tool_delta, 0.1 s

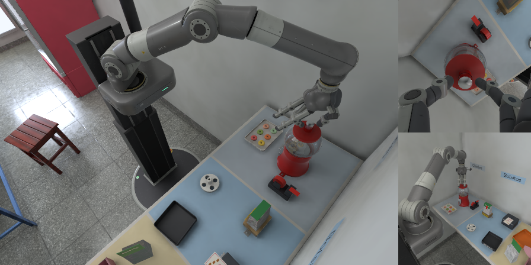R 354 701 554, 0 100 0, -100 0 4, 44, tips 0 -35 176, 30 125 157, 0 32 178, -30 125 157. Base. Camera 1012, -8 79 61, 100 10 0

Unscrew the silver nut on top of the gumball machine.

R500500500500500500493t500505500i500499500m500494500r500499500 B500500500
